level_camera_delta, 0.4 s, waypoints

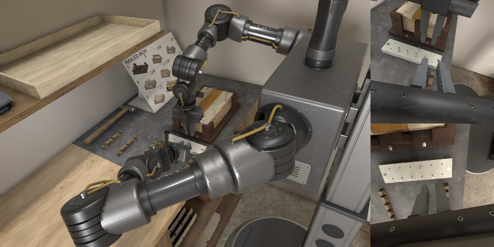R -40 683 808, 1 100 2, 91 0 -41, 14. L -59 677 727, 36 48 80, 91 0 -41, 18. Base. Camera 1589, -5 62 78, 100 9 0

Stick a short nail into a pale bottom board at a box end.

R500563500500500501500 L499501500500500500500 B500500500
